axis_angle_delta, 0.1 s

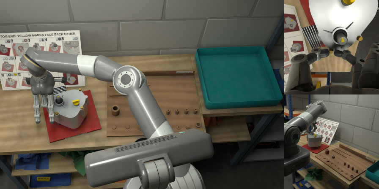R 625 434 165, 0 0 -100, -98 18 0, 12, tips 0 -19 157, 30 122 159, 0 17 160, -30 121 161. Base. Camera -229 240 1441, 52 -15 -84, -21 -98 4

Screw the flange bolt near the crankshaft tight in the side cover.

position: 0.0 0.0 0.0; rotation: -0.01 0.00 -1.00 1.5; gripper: 0.2; thumb: 0.0 0.5 0.1; index: 0.0 0.3 -0.2; middle: 0.0 -0.5 0.0; ring: 0.0 0.4 -0.4
